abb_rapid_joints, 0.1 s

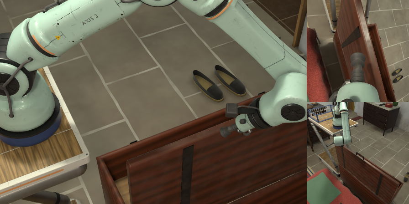R joints 26 51 -6 84 11 88 -42, 661 -347 1010, -52 45 -73, 6 87 49, 40. Camera 233 -959 1867, 27 65 -71, 90 -42 -4
MoveAbsJ [26.5,51.0,-6.3,84.3,10.7,88.3,-42.1], vmax, fine, tool0;
g_MoveTo 40.0;

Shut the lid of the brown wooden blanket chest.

MoveAbsJ [28.2,55.1,-6.4,80.1,14.7,92.3,-36.3], vmax, fine, tool0;
